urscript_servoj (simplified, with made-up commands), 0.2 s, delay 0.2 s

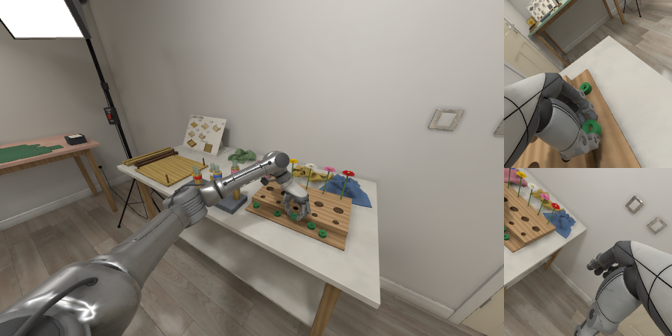R joints 13 106 31 111 -76 91 -148, 413 -383 371, 0 0 -100, 100 0 0, 104, tips 9 -10 133, 25 112 135, 7 113 135, -11 113 131. L joints 65 34 -43 82 96 -83 -47, 684 58 49, 0 0 -100, 17 99 0, 18, tips 16 -34 134, 27 -67 135, 7 -70 135, -11 -45 61. Torso joints 613. Base. Head 21 27. Camera 141 31 522, 83 32 -45, 36 -93 0
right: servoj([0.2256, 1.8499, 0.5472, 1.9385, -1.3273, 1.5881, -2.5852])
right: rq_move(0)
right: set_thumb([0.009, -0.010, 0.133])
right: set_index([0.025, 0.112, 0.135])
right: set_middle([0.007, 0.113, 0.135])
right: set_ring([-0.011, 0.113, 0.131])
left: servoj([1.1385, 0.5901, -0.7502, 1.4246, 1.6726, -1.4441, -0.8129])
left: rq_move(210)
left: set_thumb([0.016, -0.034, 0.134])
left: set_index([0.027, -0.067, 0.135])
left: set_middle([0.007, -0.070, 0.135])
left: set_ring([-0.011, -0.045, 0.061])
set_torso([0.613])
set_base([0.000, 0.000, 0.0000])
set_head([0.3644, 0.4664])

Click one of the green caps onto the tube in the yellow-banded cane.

left: servoj([1.1863, 0.7118, -0.6771, 1.4877, 1.6863, -1.4683, -0.6143])
left: rq_move(246)
left: set_thumb([0.018, -0.060, 0.124])
left: set_index([0.024, -0.053, 0.130])
left: set_middle([0.006, -0.057, 0.130])
left: set_ring([-0.011, -0.047, 0.060])
